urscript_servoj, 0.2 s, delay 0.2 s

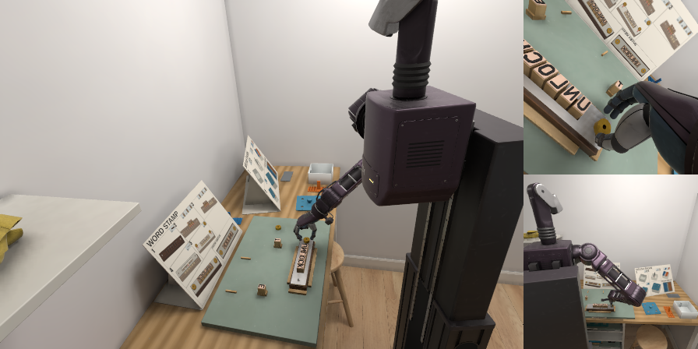R joints -40 43 -9 108 -9 -34 60, 243 -313 75, 0 -1 -100, 98 -19 0, 30, tips 12 18 104, 20 60 105, 5 61 105, -9 34 52, -19 33 47. Torso joints 888. Base. Camera 324 617 835, 6 -89 -45, -99 -1 -11
servoj([-0.7006, 0.7555, -0.1575, 1.8937, -0.1564, -0.5868, 1.0473])
rq_move(160)
set_thumb([0.012, 0.018, 0.104])
set_index([0.020, 0.060, 0.105])
set_middle([0.005, 0.061, 0.105])
set_ring([-0.009, 0.034, 0.052])
set_little([-0.019, 0.033, 0.047])
set_torso([0.888])
set_base([0.000, 0.000, 0.0000])

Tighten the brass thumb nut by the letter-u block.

servoj([-0.3646, 1.2134, -0.7253, 1.7075, -0.0150, -0.0094, 0.7847])
rq_move(161)
set_thumb([0.012, 0.017, 0.104])
set_ring([-0.009, 0.034, 0.056])
set_little([-0.019, 0.033, 0.048])
